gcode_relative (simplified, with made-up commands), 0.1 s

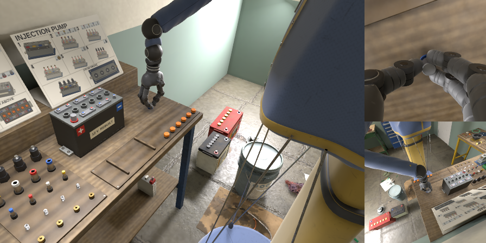R 688 -223 856, 1 3 -100, 49 87 3, 6, tips 0 -14 176, 15 11 177, -15 17 178. Base. Camera 167 704 1565, 28 -74 -61, -91 -41 9

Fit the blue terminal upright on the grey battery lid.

G91 G1 X2.1 Y7.6 Z15.1 A0.0 B0.0 C0.0 S0.0
